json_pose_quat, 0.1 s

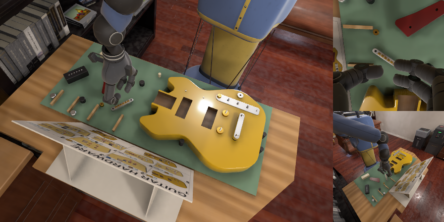R 840 -103 82, -1 0 -100, -98 -19 1, 17, tips 0 -21 159, 15 19 160, -15 19 160. Base. Camera 1154 244 716, -47 -24 -85, -56 82 8
{"arm": {"position": [0.840, -0.103, 0.082], "rotation": [0.001, 0.771, -0.637, -0.004], "gripper": 0.017, "thumb": [0.000, -0.021, 0.159], "index": [0.015, 0.019, 0.160], "middle": [-0.015, 0.019, 0.160]}, "base": [0.000, 0.000, 0.000]}

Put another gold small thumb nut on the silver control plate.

{"arm": {"position": [0.872, -0.143, 0.064], "rotation": [0.000, 0.810, -0.587, 0.000], "gripper": 0.018, "index": [0.015, 0.018, 0.159], "middle": [-0.015, 0.020, 0.160]}}
